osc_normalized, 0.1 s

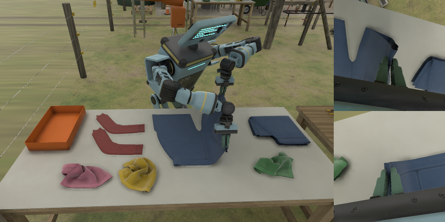R 654 -275 119, 36 -27 -89, -61 -79 0, 9. L 380 37 202, 1 1 -100, 61 79 1, 8. Base. Camera 1060 -1049 931, -61 53 -58, 65 76 1

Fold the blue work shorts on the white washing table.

[-0.019, -0.028, 0.017, -0.007, -0.011, 0.000, 0.88, -0.039, -0.051, 0.047, 0.000, 0.000, 0.000, 0.92, 0.000, 0.000, 0.000]
